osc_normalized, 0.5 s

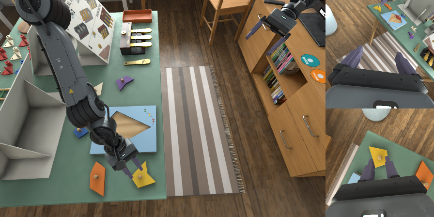R 564 -515 849, 52 6 -85, 11 -99 0, 32. L 456 144 1028, 5 -82 -58, -97 -17 16, 94. Camera 717 -476 1494, -42 25 -87, 55 84 -2

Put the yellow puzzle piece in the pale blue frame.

[0.078, 0.007, -0.129, 0.004, -0.006, 0.001, 0.31, 0.000, 0.000, 0.000, 0.000, 0.000, 0.000, -1.00]
